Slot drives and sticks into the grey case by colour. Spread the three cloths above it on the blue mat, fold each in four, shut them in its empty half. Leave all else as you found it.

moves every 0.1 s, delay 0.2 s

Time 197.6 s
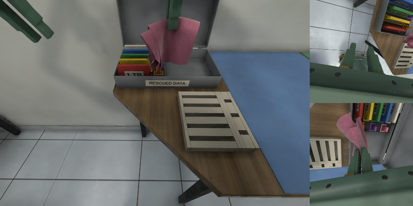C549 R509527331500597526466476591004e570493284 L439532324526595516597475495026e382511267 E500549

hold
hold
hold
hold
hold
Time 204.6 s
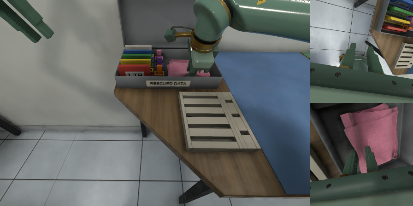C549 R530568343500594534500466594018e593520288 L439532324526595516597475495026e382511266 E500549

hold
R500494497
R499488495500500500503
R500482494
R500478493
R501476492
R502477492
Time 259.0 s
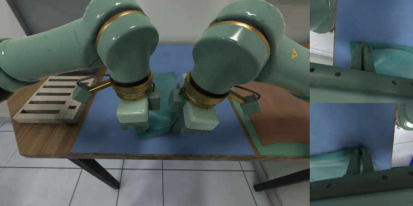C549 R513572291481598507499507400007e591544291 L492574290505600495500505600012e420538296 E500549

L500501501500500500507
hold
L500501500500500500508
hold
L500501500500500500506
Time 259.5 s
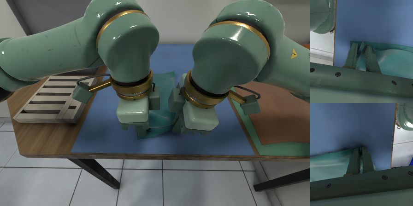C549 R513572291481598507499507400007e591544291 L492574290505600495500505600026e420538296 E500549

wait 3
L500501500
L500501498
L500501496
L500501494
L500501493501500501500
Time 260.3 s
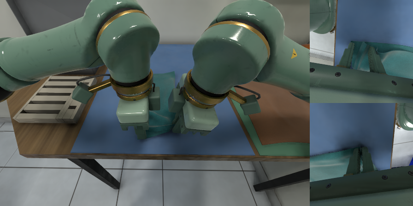C549 R513572291481598507499507400007e591544291 L492574290505600495500505600032e420538296 E500549

L500501493502500501500
L500502495505500500500
L500502497508500500500
L500501498506500500500
L500501498503500500500
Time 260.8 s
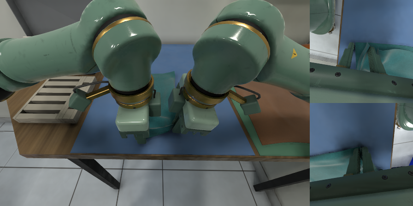C549 R513572291481598507499507400007e591544291 L492574287504600501500499600032e421537296 E500549

hold
hold
L500501500
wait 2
L500501499499500500500
L500502499498500500500
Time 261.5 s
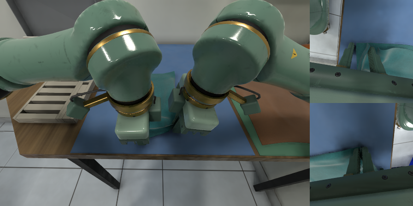C549 R513572291481598507499507400007e591544291 L492574287504600506500494600032e421536296 E500549

hold
hold
L500502500499500500496
L500502501
L500502501499500500495
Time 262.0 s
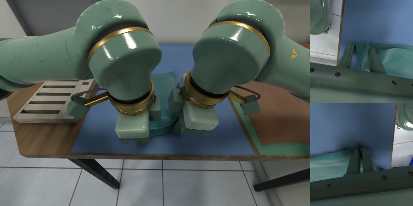C549 R513572291481598507499507400007e591544291 L492574287504600504500496600032e421536296 E500549

L500502501
L500502501500500500495
L500502502
L500502502499500500496
L500502503
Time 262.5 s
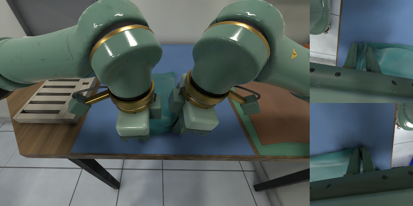C549 R513572291481598507499507400007e591544291 L492574288504600504500496600019e421536296 E500549

L500503502500500500496
L500502503
hold
L500502502
hold
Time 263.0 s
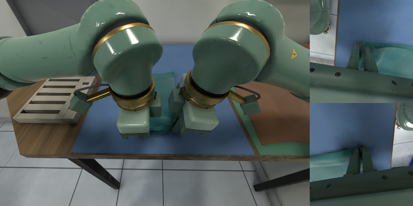C549 R513572291481598507499507400007e591544291 L492574289504600504500496600010e421536296 E500549

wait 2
L500502501500500500495
L500502501500500500495
L500501501500500499495
hold
L500502500500500500500
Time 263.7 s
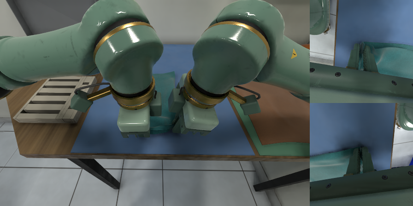C549 R513572291481598507499507400007e591544291 L492574289504600504500496600011e421536296 E500549

hold
L500501500
hold
hold
hold
hold
hold
hold
hold
L500502500
hold
L500501500
hold
hold
hold
hold
hold
hold
hold
hold
hold
hold
L500502500
hold
L500501500
hold
hold
hold
hold
hold
hold
hold
hold
hold
hold
L500502500
hold
L500501500
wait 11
R500495501 L500496501
R500489502498500501500 L499490503500500499500
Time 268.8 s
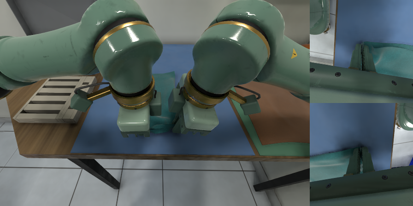C549 R513572291481598507499507400007e591544291 L492574290504600504500496600004e421536296 E500549

R500483505497500501500 L499484506
R500480507497499500500 L499480508499500499500
R500480509497499499500 L500479510498500498500
R500481512497500499500 L500480512497500498500
R500482515497500499500 L499482514497500499500
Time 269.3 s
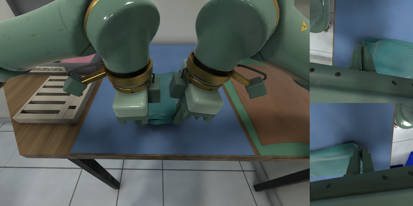C549 R513564294481598502500502400007e590539292 L492566293506600502500498600004e420531296 E500549

R501483516497499499500 L500483516497500500500
R501486516497499500500 L500486517497500500500
R501489517497500500500 L500488517497500499500
R500491518497500499500 L499490518496501499500
R500491519496499500500 L499491520496501500500
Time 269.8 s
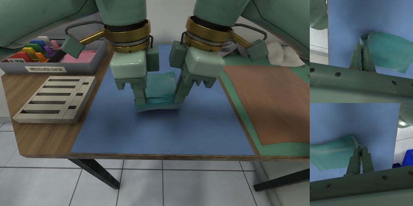C549 R514556304482598495500495400007e588531292 L492557303507600495500505600004e420525295 E500549

R501492520496499500500 L500492521496500500500
R501494521496500500500 L500493521496500500500
R500496521496500500500 L499495521497500500500
R500498520497499500500 L499498521497500500500
R501501520497499500500 L500501521497500499500
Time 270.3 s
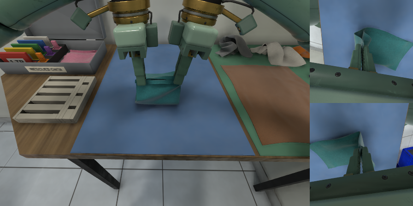C549 R514552315482597486502486401007e583526293 L491554315507599487501513599004e424520295 E500549

R501504521497500500500 L500503521497500499500
R500506522497500500500 L499506521497500500500
R500507521497499500500 L500507521497500500500
R501508519497499499500 L500508520497500500500
R501510518498500499500 L499509519497500500500
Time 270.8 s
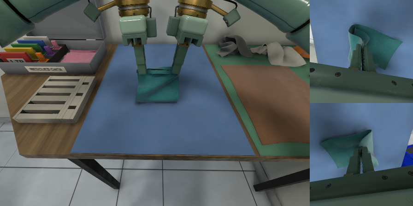C549 R514554327482596479504479402007e577523295 L491556326507598479502521598004e431519296 E500549

R501512517498500499500 L499511517497500499500
R501514517497500499500 L500513517497500499500
R501515515497499499500 L499515517497501500500
R501516514497499499500 L499516515497501500500
R501516512498500499500 L500516512
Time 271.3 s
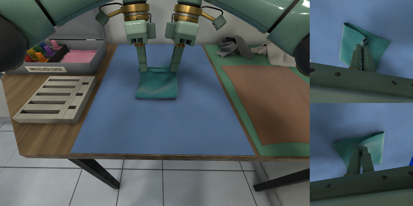C549 R514561337484595472504472404007e567524296 L491563336508596472503528596004e441521296 E500549

R500515510499500499500 L500515510499500500500
R500512507 L500512507
R501509504 L500509505500500500500
L499505502
R500501500
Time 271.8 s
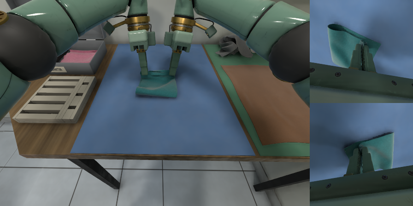C549 R514569342484594469505470405007e560527297 L491570342509595469503531595004e450525297 E500549

hold
hold
hold
R501499500499500499507 L500498499500499501510
R500498500499499499515 L500497499500499501518
L501497500
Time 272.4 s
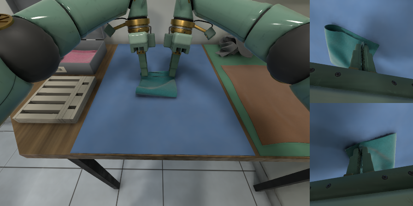C549 R514569342485594469504470405007e558527297 L491571342509595469503531595007e450525297 E500549

R500498500500500500508 L501498500500500500508
R500497502 L500498502
R500496503501500500506 L500496504500500500506
R500493504 L500493504501500500500
R500489505502500500500 L501490504502500500500
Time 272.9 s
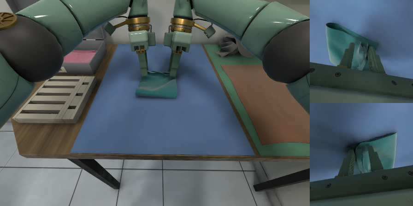C549 R514568343485594468505469405036e556526297 L491570343508595469502531595036e454524296 E500549

R499486503504500500500 L499487503503500500500
R500485500505501500504 L500484499505500500504
R500485494505501500500 L500484493506500500500
R499485489505501500500 L500485489506499500500
R500490492504501500500 L500490492
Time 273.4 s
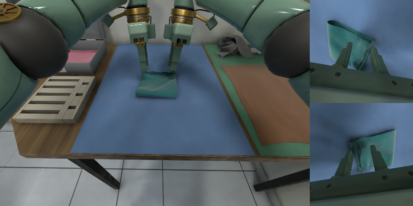C549 R514562344485596475504475403040e559522296 L491564344508596475502525597040e449520296 E500549

L500496496501500500500
hold
hold
R499499493502500500500 L499499494501500500500
R499499487504500499500 L498499488503500499500
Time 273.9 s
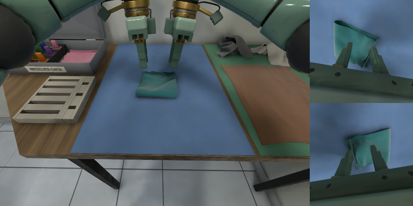C549 R514559342485597479503479402040e563521296 L491561341508597479501521598040e443518296 E500549

R499499482505500499500 L497500483505500498500
R498498479506501499500 L496500479506500498497
R499498477507501499500 L496499477507499498500
R499499476507501499500 L497499477507499498500
R499502476507500499500 L497502476507499500500
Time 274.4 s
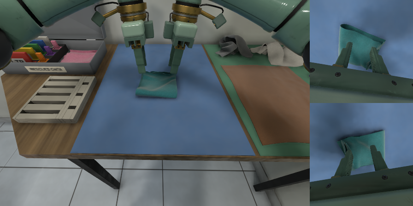C549 R513559334487598489502489401040e575524295 L490561334511599488501512599037e427521296 E500549

R499506476508500499500 L498506476507499501500
R499510480507501499500e511513499 L499510480507500501500
R499512486505501498500e505513500 L499513486506500502500
R500512492503500498500e502509500 L499513492
R500510496 L499510496501500502500e500509501
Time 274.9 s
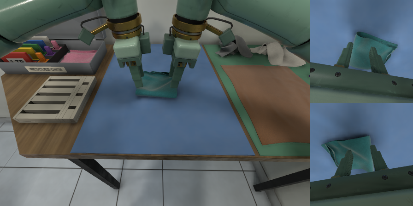C549 R513562322489599503500503400040e583529294 L489564322511599503500497600037e417526294 E500549

R500506498500500499500 L500506498e501506501
hold
R500499499
hold
R500500499 L500500500
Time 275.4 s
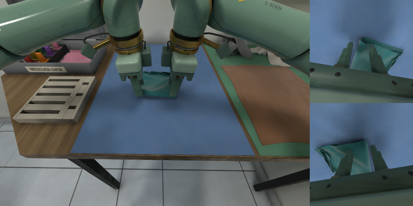C549 R513566321491599505500505400040e583531294 L489568321509599505500495600037e417528295 E500549

R501504499 L501504502500500501500
R501509499501500500500 L503509503501500502500
R501512500 L503511502
R501511500 L502510501
R500508499 L501509500
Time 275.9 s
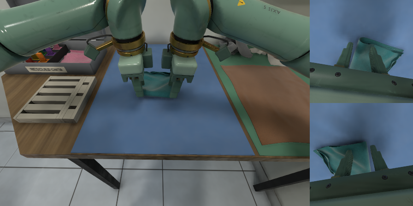C549 R513569321491599506500506400040e584534294 L490571322507600506500494600037e419530295 E500549

R500506499 L500507500
L500504500
R500499499 L500502499
hold
R500500500
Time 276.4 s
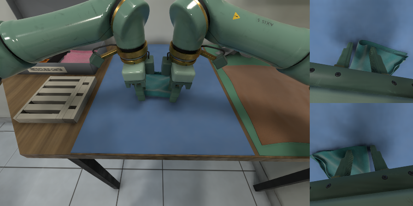C549 R513572321491599506500506400040e584535294 L490574322507600506500494600037e419532296 E500549

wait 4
R500501500
hold
R500502500
R500502500500501500494 L500502500499500500497
hold
R500502501500500500492 L500502500499500500495
R500502502 L500502501
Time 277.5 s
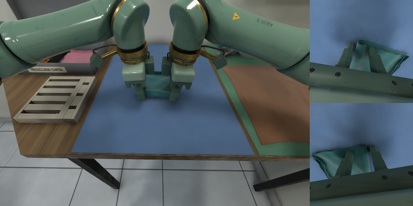C549 R513573321491599506499506400034e584535294 L490574323507600506500494600034e419532296 E500549

R500502502500500500494 L500502501499500500495
R500502502 L500502502
R500502502500500500496 L500502501499500500496
R500502503 L500502502
R500502502499500500495 L500502502500500500496
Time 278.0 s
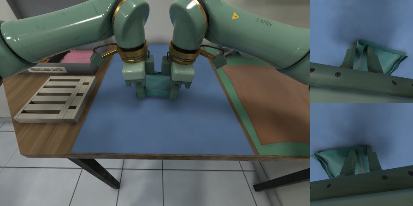C549 R513572322491599507499507400022e584535294 L490574324507600506500494600021e419532296 E500549

R500502502 L500502502
R500502502500500500496 L500502502499500500495
hold
R501502503500500500493 L500502502500500500493
R501502503500500500493 L500502503500500500493
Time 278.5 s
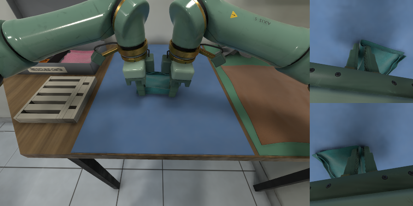C549 R513572323491599506500506400014e583535295 L490574325507600506500494600013e420532296 E500549

R500502503 L499502504
hold
hold
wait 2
R500496502 L499496503501499500500
R500488504501501499500 L499488504502499500500
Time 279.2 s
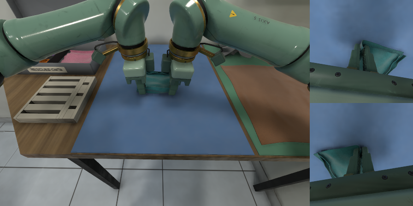C549 R513572324491599506500506400007e583535295 L490574325508600505500495600008e420531296 E500549

R499480506502501499500 L500479505503499500500
R499474507503500500500 L500474505504500499500
R499473508503500500500 L499472507504500499500
R499473510503501500500 L499472508504499500500
R499473510504501500500 L499473508503500501500
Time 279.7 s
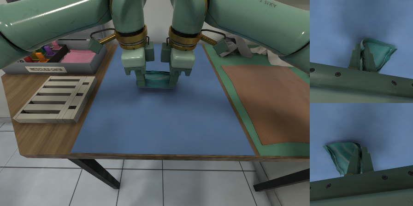C549 R513563327491599509499509400006e581527294 L490565328508599510499490599007e420525295 E500549

R499473510504500500500 L499473509503500500500
R499473509504500500500 L499473508504500500500
R499473508504500500500 L499473507504500500500
R499472507504500500500 L499472506504499500500
R499472506504501499500 L499471505504499500500
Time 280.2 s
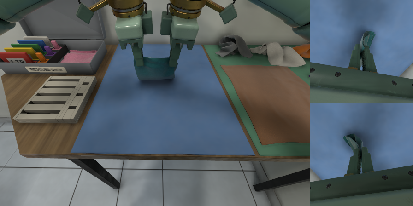C549 R512548333492598516498516401006e577517293 L489550333508598517499483599007e423515293 E500549

R499472505504501499500 L499471504504500500500
R499471505504500500500 L499472503504500500500
R499473504504500500500 L499474503504500500500
R499477502503500500500 L499477502503500500500
R499482501502500500500 L499482501502500500500
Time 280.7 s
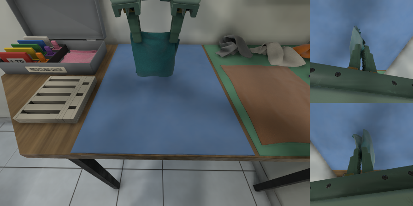C549 R511533336492597522498522403006e573507291 L489535336508597523498477597007e425505290 E500549

R499486501502501500500 L499486500502499500500
hold
R500498499
L500500500
hold
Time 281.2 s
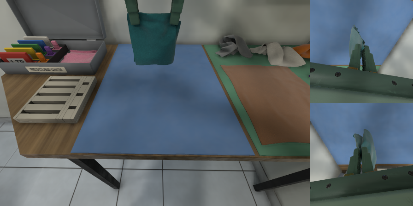C549 R511526337492596526497525403006e571503289 L488528337508596527497474596007e426502289 E500549

hold
hold
L500499499
hold
hold
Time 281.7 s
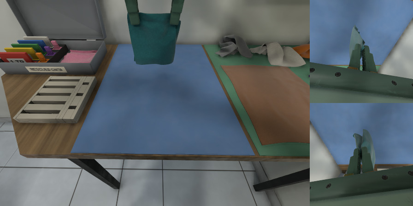C549 R511526337492596526497525403006e571503289 L488528337508596527497474596007e426502289 E500549

hold
hold
hold
B500501500
B502505500
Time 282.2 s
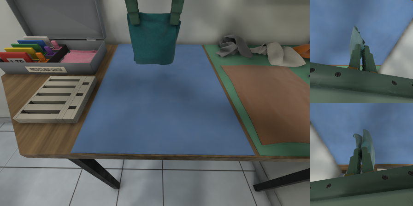C549 R511526337492596526497525403006e571503289 L488528337508596527497474596007e426502289 E500549

B503511500
B504517500
B506522500
B508527500
B509532500
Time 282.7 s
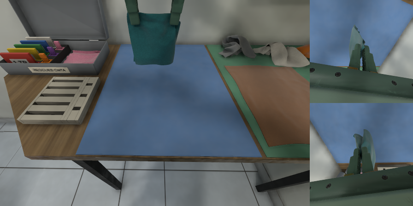C549 R511526337492596526497525403006e570503290 L488528337507596527497474596007e425502289 E500549

B510536500
B511539500
B511541500
B512543500
B513546500
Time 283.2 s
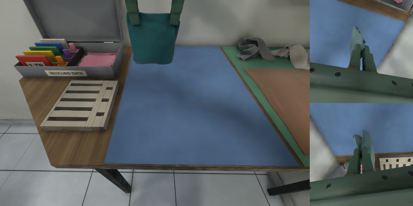C549 R511526337492596526497525403006e569503290 L488528337508596527497474596007e424502289 E500549

B513546500
B512545500
B512544500
B512543500
B511541500
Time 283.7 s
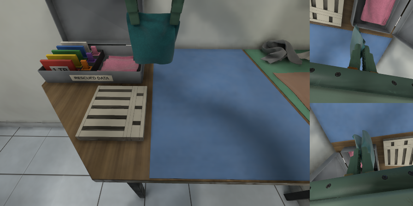C549 R511526337492596526497525403006e569503290 L488528337508596527497474596007e424502289 E500549

B511538500
B510533500
B508529500
B506525500
B505519500
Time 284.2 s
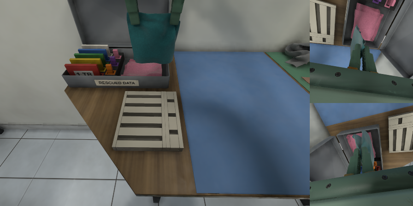C549 R511526337493596526497525403006e570503290 L488528337508596527497474596007e425502289 E500549

B504514500
B502508500
hold
hold
hold
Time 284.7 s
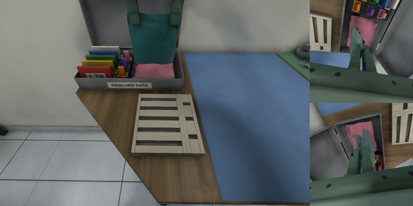C549 R511526337493596526497525403006e572503289 L488528337508596527497474596007e427502289 E500549

hold
hold
hold
hold
hold
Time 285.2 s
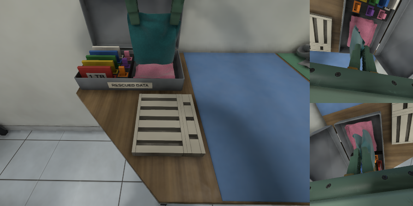C549 R511526337492596526497525403006e571503289 L488528337508596527497474596007e426502289 E500549

hold
hold
R500499504501500500500 L500499504
R501499510 L500499510501500500500
R501500515502500500500 L500500515502500500500
